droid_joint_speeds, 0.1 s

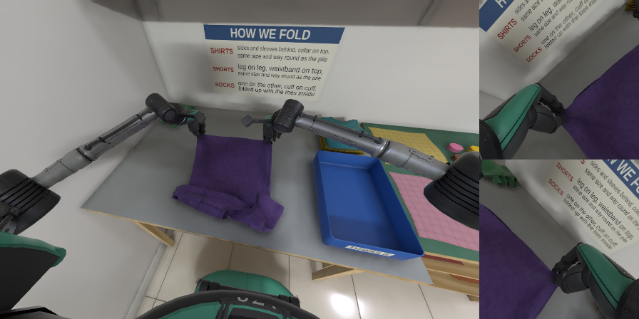R joints 77 27 -82 90 38 -64 60, 597 -16 109, 8 1 -100, 98 18 8, 0, tips 15 36 125, 22 50 126, 5 51 126, -13 47 122, -28 49 109. L joints 50 52 -46 98 46 -59 28, 594 248 108, 7 -2 -100, -98 16 -8, 0, tips 15 -37 125, 21 -51 125, 6 -50 127, -13 -47 122, -28 -49 109. Torso joints 257. Base. Head 9 43. Camera 128 13 527, 64 11 -76, 15 -99 -2

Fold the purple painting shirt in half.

[0.21, 0.25, 0.15, 0.53, 0.10, -0.26, 0.02, 1.00, 0.000, 0.000, 0.000, 0.000, 0.000, 0.000, 0.000, 0.000, 0.000, 0.000, 0.000, 0.000, 0.000, 0.000, 0.000, 0.14, 0.24, 0.18, 0.50, 0.13, -0.32, 0.19, 1.00, 0.000, 0.000, 0.000, 0.000, 0.000, 0.000, 0.000, 0.000, 0.000, 0.000, 0.000, 0.000, 0.000, 0.000, 0.000, 0.009, 0.000, 0.000, 0.00, 0.00, 0.00]
